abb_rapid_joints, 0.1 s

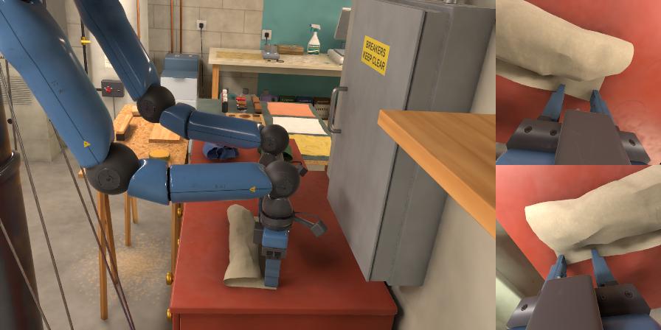R joints -3 18 75 0 -93 -167, 547 -191 933, 1 0 -100, 17 99 0, 49. L joints -21 26 63 0 -89 -149, 554 34 933, 0 0 -100, -17 99 0, 50. Torso joints 844. Base. Camera 417 -979 1530, 7 91 -40, 100 -5 6
T_ROB_R: MoveAbsJ [-3.1,18.1,75.1,-0.1,-92.8,-167.0], vmax, fine, tool0;
T_ROB_R: g_MoveTo 48.8;
T_ROB_L: MoveAbsJ [-20.9,25.9,63.2,-0.1,-89.0,-149.2], vmax, fine, tool0;
T_ROB_L: g_MoveTo 50.1;
Set_torso [844.1];
Set_base [0.0,0.0,0.0];

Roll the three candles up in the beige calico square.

T_ROB_R: MoveAbsJ [-3.0,18.4,74.0,0.0,-92.4,-167.1], vmax, fine, tool0;
T_ROB_R: g_MoveTo 45.8;
T_ROB_L: MoveAbsJ [-20.9,26.0,62.3,-0.1,-88.3,-149.2], vmax, fine, tool0;
T_ROB_L: g_MoveTo 46.1;
Set_torso [843.2];
Set_base [-0.1,0.1,0.0];
